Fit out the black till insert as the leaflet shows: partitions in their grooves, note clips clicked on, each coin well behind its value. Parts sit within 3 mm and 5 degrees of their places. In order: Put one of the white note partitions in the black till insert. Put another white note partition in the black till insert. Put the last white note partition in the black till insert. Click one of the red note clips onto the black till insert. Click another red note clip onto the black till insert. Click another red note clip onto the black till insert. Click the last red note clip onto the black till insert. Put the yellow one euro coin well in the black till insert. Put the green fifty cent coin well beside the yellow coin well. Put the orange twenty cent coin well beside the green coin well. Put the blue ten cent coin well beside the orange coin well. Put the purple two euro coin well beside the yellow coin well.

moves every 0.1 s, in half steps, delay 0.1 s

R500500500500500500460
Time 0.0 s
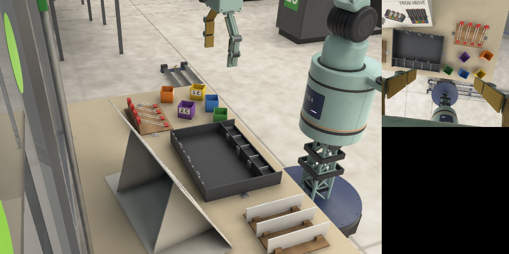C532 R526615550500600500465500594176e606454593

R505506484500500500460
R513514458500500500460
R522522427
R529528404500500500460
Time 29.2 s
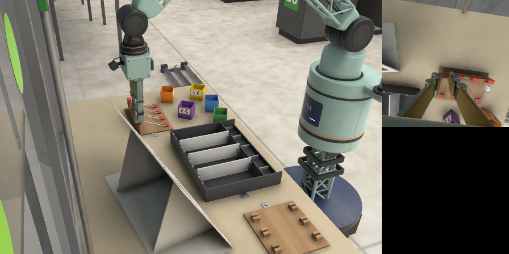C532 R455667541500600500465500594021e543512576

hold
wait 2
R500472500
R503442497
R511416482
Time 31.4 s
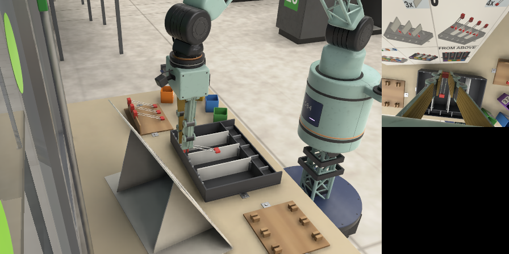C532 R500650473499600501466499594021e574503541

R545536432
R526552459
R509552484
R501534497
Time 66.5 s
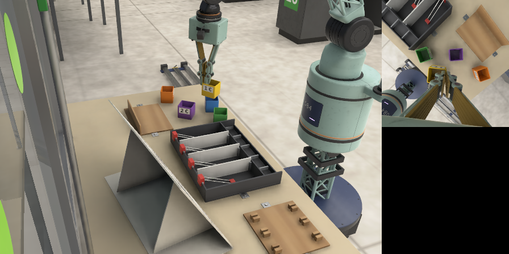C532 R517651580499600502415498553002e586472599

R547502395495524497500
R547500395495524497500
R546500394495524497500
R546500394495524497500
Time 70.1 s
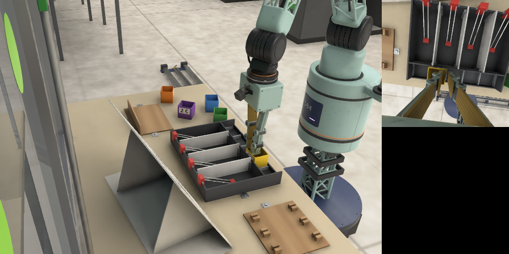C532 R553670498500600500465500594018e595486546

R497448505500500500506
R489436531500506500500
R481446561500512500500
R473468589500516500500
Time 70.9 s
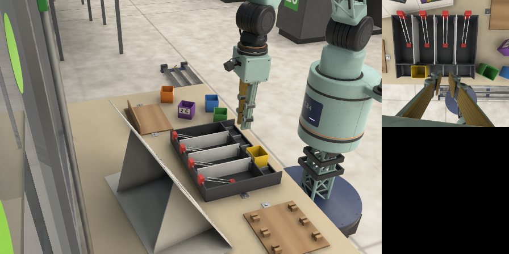C532 R546657519500600498480502598024e597476565

R464504607504520501500
R466502606504522501500
R466502606504522501500
R466504606504522501500
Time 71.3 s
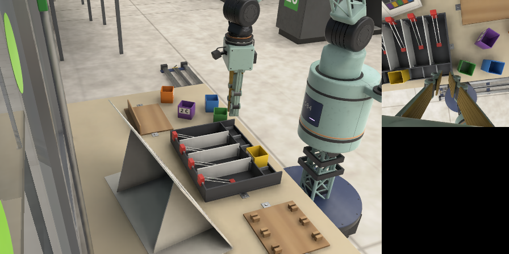C532 R539658541500600498494502600024e592474577

R467508602504520501500
R473512583505514503500
R481516561
R492512532
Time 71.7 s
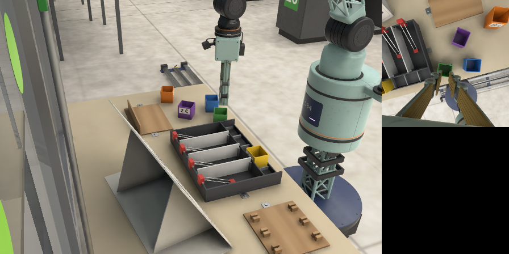C532 R532659561500600498508502600024e587473588

hold
hold
hold
R498522501502498499500
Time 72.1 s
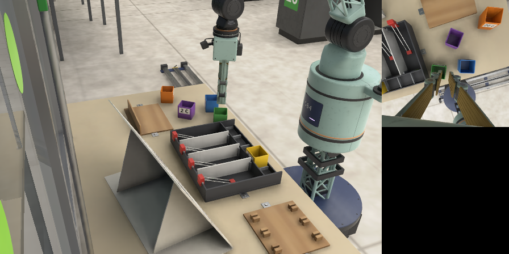C532 R531660565500600499508501600024e586474589

R500544500
R497558499500498500500
R502548499
R500528500
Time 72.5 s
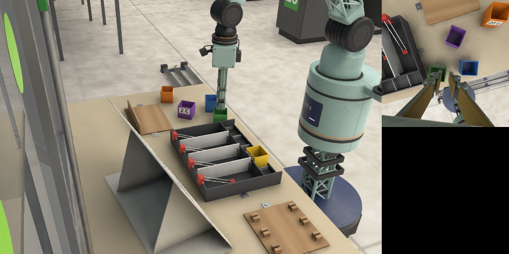C532 R531666565501600500507500600024e580478586

hold
hold
R500500500500500500476
hold
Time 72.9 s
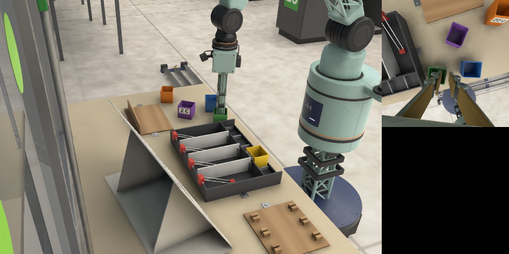C532 R531671565500600500507500600024e577480585

hold
hold
hold
hold
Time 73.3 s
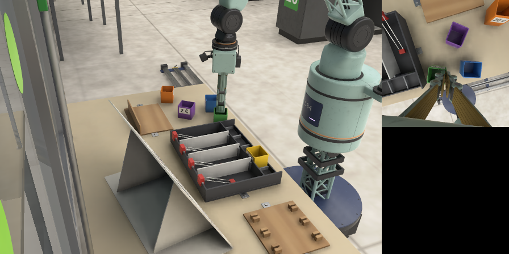C532 R531672565500600500507500600002e577480585

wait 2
R500472500
R501440497
R505410490500498500500
R507408472500494500500
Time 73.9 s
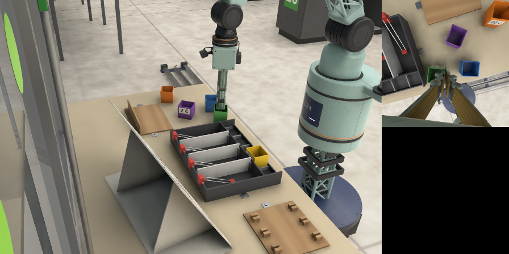C532 R531666565500600500507500600002e582477587

R517432439501486497500
R529466410501478497500
R533494392499474498500
R536500389497474499500
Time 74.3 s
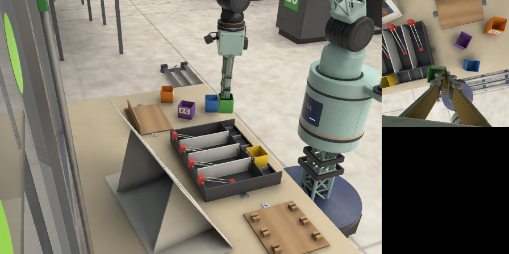C532 R534652554499600501498499600002e595470586

R536502387496474499500
R536502387495474497500
R536502389495474497500
R534504394495474497500
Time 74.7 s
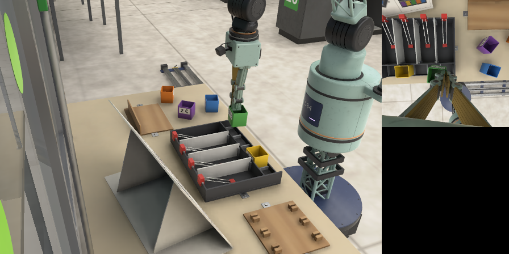C532 R542651531499600502479498598002e598472573

R527518417495480497500
R517526446495488497500
R508522474
hold
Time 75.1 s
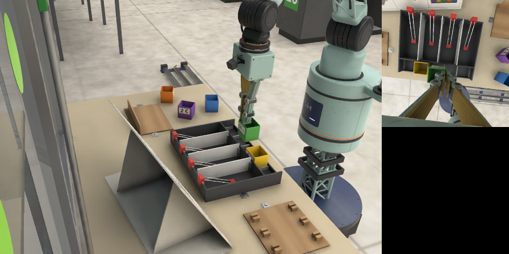C532 R547654514499600502466498594002e600476562

R500500500
hold
R499504498
R499520498
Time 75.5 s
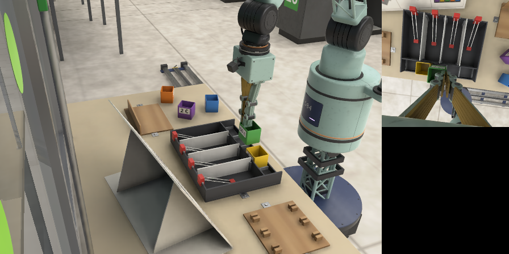C532 R548655513500600500466500594002e599476562

R499538498
R497544499
R496538499
R496532499
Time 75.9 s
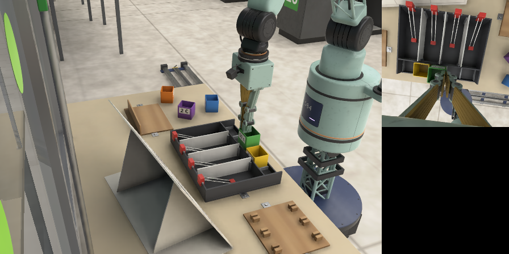C532 R548662512501600500466500594002e595480559

R500530500
R500528500
R500524500
R500514500
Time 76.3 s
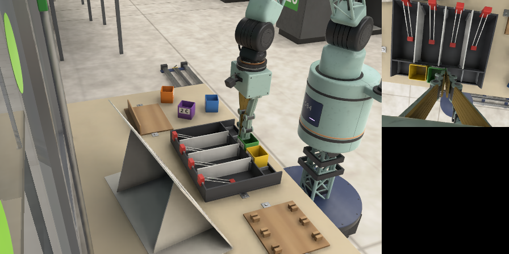C532 R547668512500600500465500594002e592483555

hold
hold
hold
R500502500500500500512
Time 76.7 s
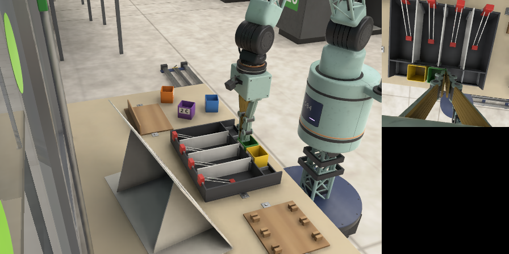C532 R547670512500600500466500594002e591484555

hold
hold
hold
R500486500
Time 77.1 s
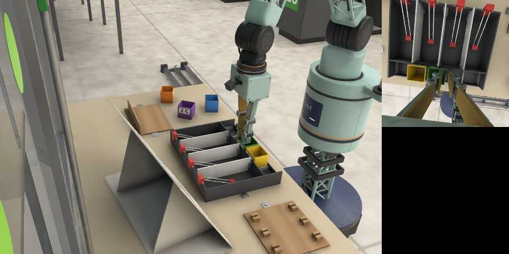C532 R547670512500600500466500594018e591484555

R500460500
R489440516501500502506
R470438542500504500500
R452456569500508500500
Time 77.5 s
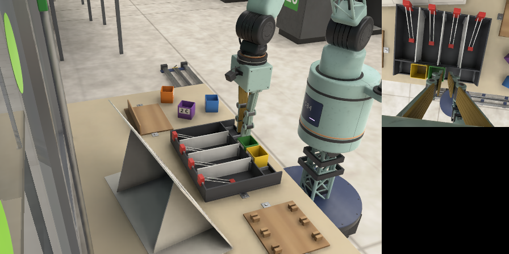C532 R546661514499600500466500594018e594480559

R440480586501510497500
R436496591502512499500
R433504595502512499500
R435502596503512501500
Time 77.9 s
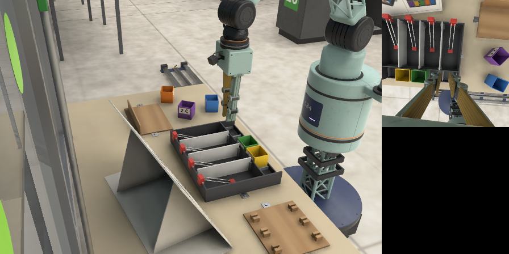C532 R533657531501600499473501596024e591477571

R433502595503512501500
R433502595505512503500
R433502596505510503500
R435502594503510503500
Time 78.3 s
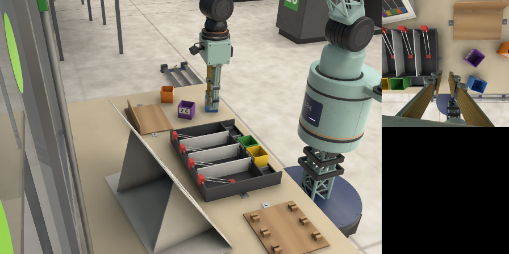C532 R520657551501600499481501598024e583477582

R433502595503512503500
R433502596503512503500
R433502595504512501500
R433502595504512501500
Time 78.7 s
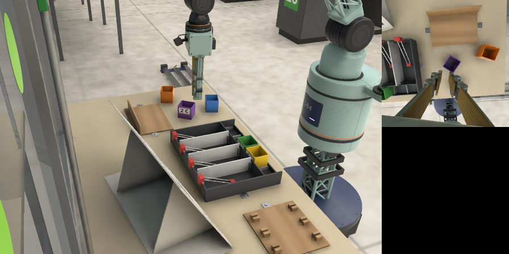C532 R506657570501600498488502599024e576479593

R433502595505510503500
R435502596503510503500
R435504594503512503500
R433504595503512503500
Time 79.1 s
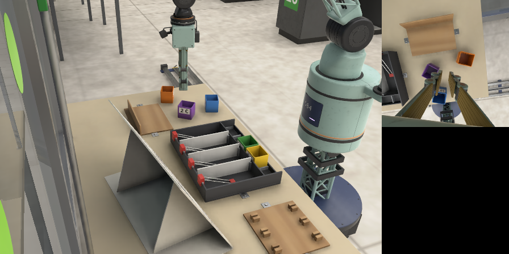C532 R495657587501600498495502600024e568482603

R434506592505512503500
R443510582505510503500
R455516566
R472514541
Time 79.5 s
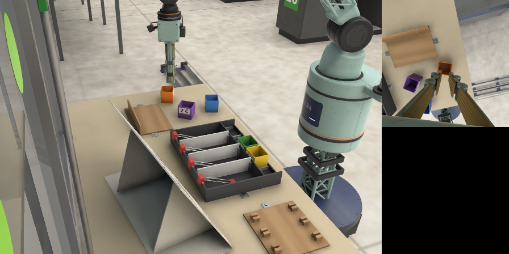C532 R480659607501600499504501600024e560487614

R486508520
hold
hold
hold
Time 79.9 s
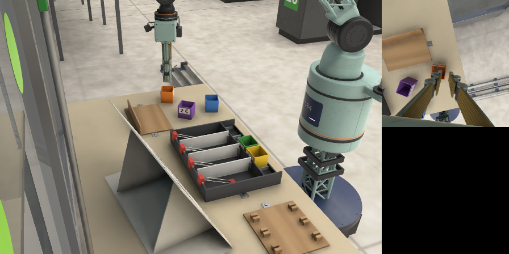C532 R478660611500600500504500600024e557489616

R500524500
R500544500500502500500
R499558498
R502548499
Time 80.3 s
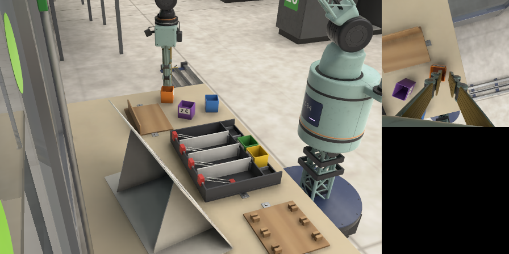C532 R478666611500600500505500600024e555491616

R500528500
hold
R500500500
R500500500500500500476
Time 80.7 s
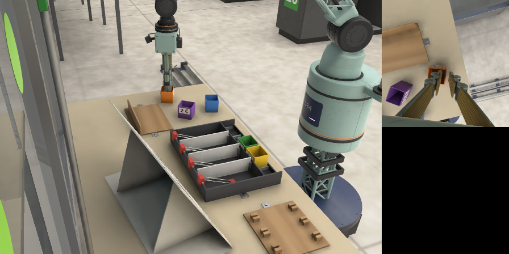C532 R478671611500600500505500600024e551494616

hold
hold
hold
hold
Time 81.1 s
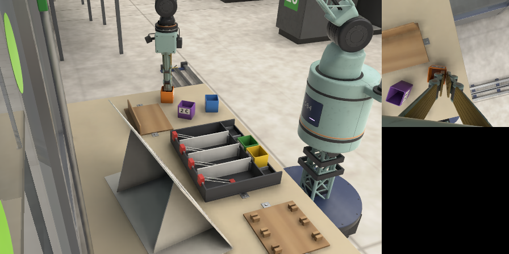C532 R478671611500600500505500600002e551494615

hold
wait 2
R500472500
R501440497
R509408490
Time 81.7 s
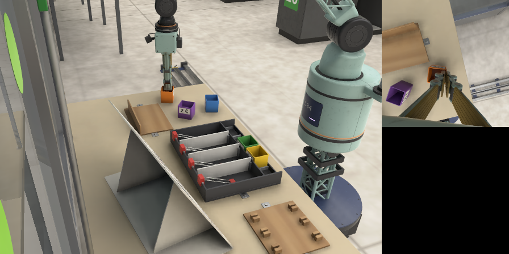C532 R478671611500600500505500600002e552494616

R517406475500498500500
R540432449499494498500
R560466423499488498500
R570494409501486497500
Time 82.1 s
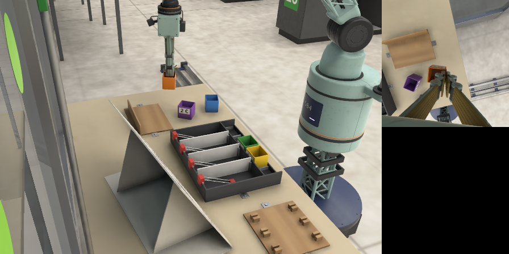C532 R482652606499600500503500600002e565483613

R574498405499486498500
R574500405499488496500
R574500405497488497500
R574500405497486497500
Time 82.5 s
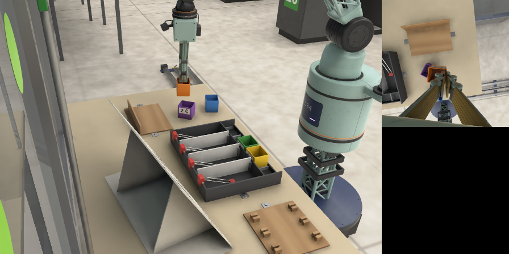C532 R494651589498600501494498600002e574478603

R574502405497486497500
R574500407497486497500
R572500406497488497500
R572500406496488495500
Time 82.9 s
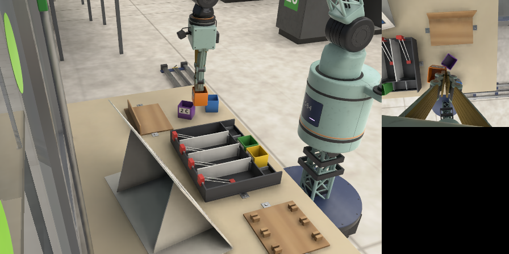C532 R510651570498600502485498599002e583475592

R574500405496486495500
R574502407496486495500
R574502407497486497500
R572502406497486497500
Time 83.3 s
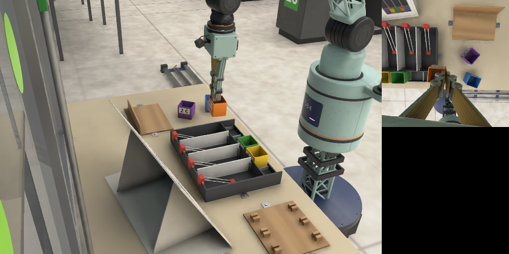C532 R524651551499600502476498597002e590473582

R570504409497488497500
R555516431497490497500
R535526454
R518522477494498496500
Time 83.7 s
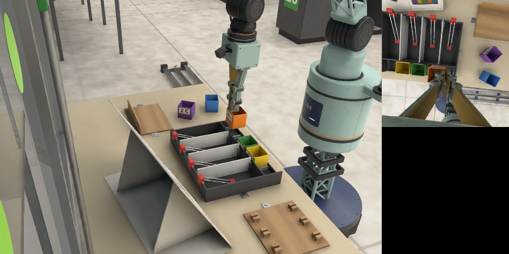C532 R539652532498600502467497595002e597473572

hold
hold
hold
R499520498
